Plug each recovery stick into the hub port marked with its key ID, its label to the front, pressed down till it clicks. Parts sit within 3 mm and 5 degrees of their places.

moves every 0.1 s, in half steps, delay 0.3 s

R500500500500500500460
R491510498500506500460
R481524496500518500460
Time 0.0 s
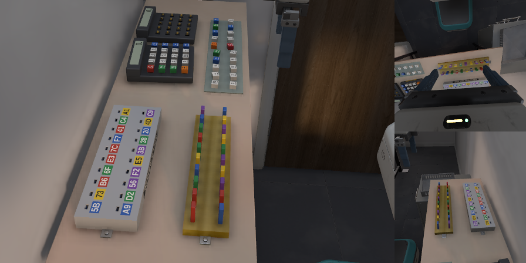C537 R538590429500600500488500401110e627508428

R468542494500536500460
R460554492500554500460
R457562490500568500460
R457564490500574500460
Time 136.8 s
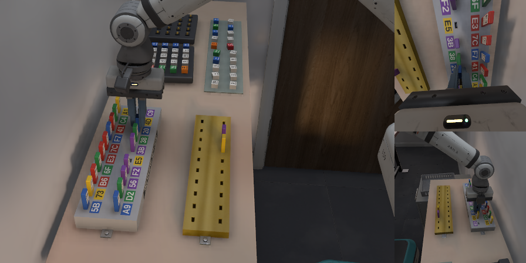C537 R471649453500600500400500507007e551547440

hold
hold
R500498500500500500510
R500500500500500500509
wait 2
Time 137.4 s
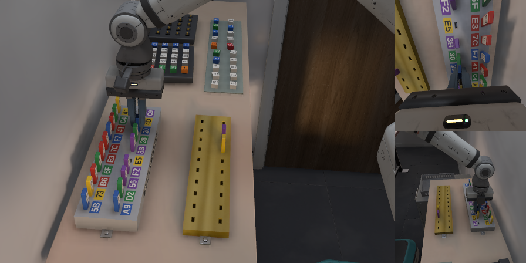C537 R471649453500600500400500507007e551547440

R500500500
R500496500500500500507
R500478500
R504458499
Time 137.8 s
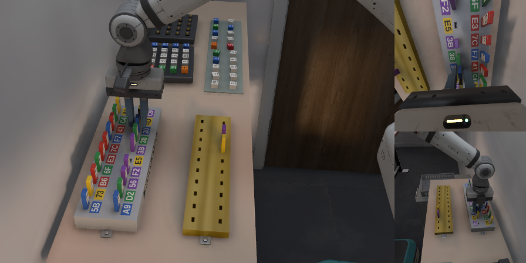C537 R471650453500600500400500507016e551547440

R520438498
R542432497
R571448496
R593476493
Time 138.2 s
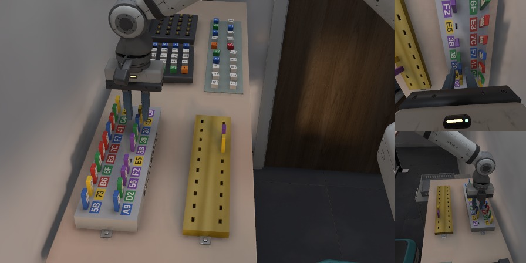C537 R471644453500600500400500507023e552545440

R602494491
R602500491
R600502492
R598506492
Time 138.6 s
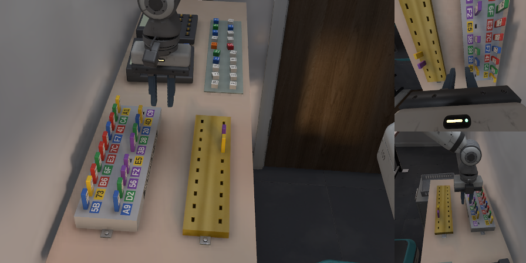C537 R487635452500600500400500507023e564532439

R587514494
R571524496
R546532497
R528534496
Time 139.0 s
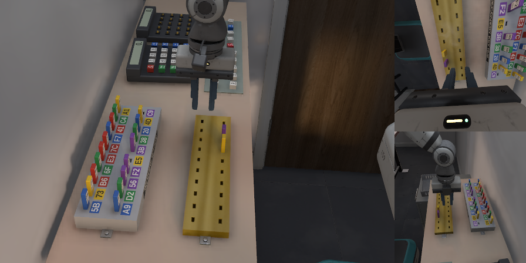C537 R508636450500600500400500507023e579522437

R512530498
R504522499
hold
R500504500
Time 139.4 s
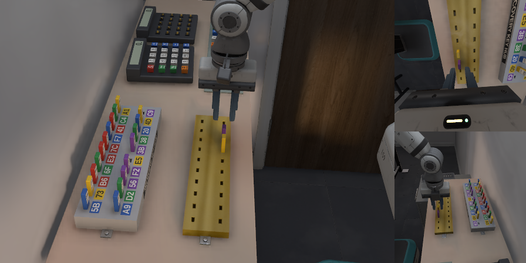C537 R517643450500600500400500507023e582520437

R500500500
hold
R500502500
R500518500
R500536500
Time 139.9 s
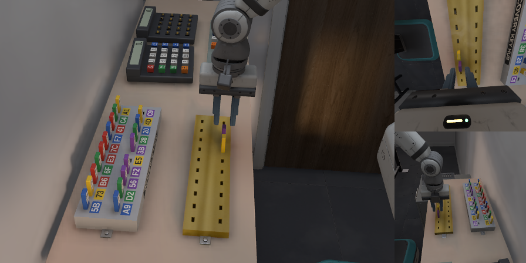C537 R517645450500600500400500507023e581521437

R502542500
R502534500
R500518500
hold
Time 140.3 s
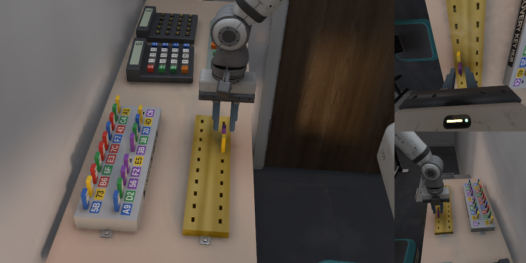C537 R517650450500600500400500507023e578522438

R500500500
R502500500500500500477
hold
hold
hold
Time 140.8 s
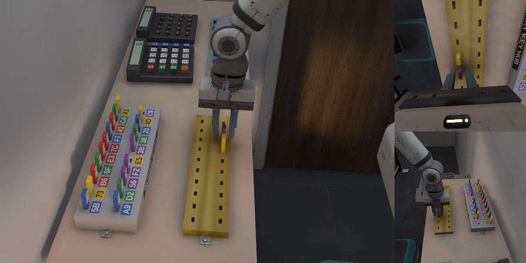C537 R517654449500600500400500507023e575524438

hold
hold
R500496500
R500478500
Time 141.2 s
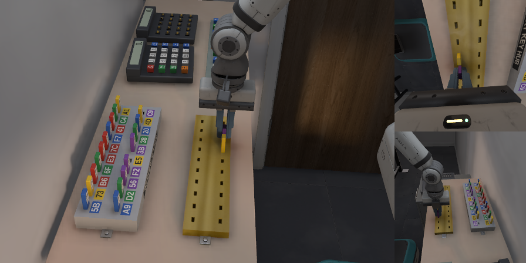C537 R517654449500600500400500507008e575524438

R496458503
R476442511
R453438522
R429454531
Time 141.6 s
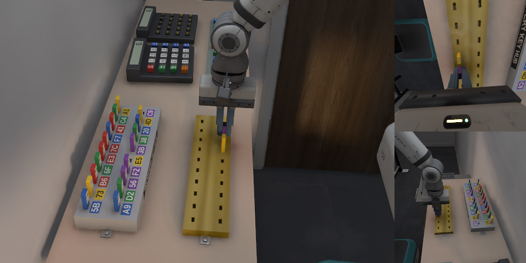C537 R517651449500600500400500507007e577523438

R416476538
R406494542
R405500542
R408500541
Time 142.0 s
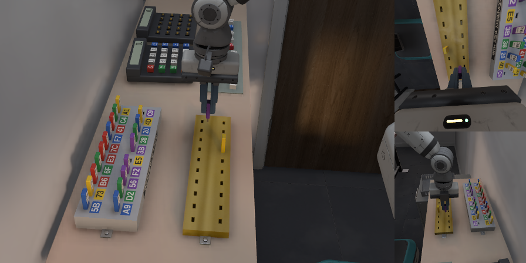C537 R506640454500600500400500507007e578523439

R412500540
R421504535500500502500
R433510530
R450518523
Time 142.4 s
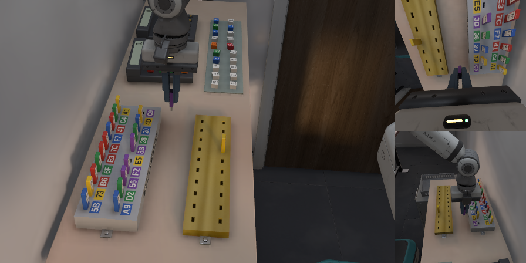C537 R486639463501600500400501507007e565533443

R466524515
R483524506
R494518501
R500510500
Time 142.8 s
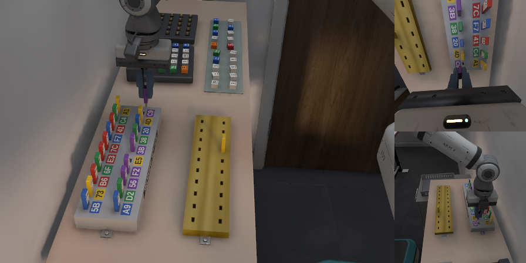C537 R473642469500600500400500507007e555544447

hold
hold
hold
R502508500
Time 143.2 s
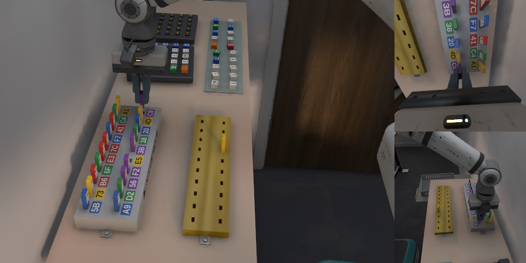C537 R472645469500600500400500507007e552547448

R502516500
R500522500
R500524500
R500526500
R500528500
